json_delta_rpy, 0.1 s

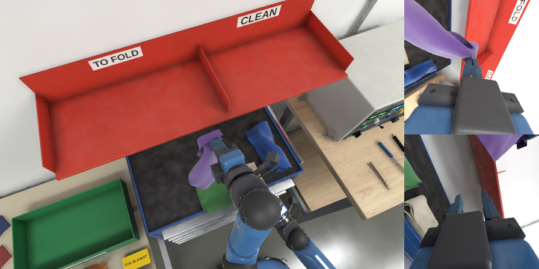R 528 -79 146, 92 27 27, -25 -11 96, 44. L 618 39 410, 87 1 -49, 49 0 87, 2. Base. Camera 390 156 991, 42 -14 -90, -37 -93 -2

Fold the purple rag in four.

{"right": {"position": {"x": 1.8, "y": 4.1, "z": 0.1}, "rotation": {"roll": 0.8, "pitch": -3.3, "yaw": 0.7}}, "left": {"position": {"x": 1.5, "y": -4.2, "z": 0.5}}}
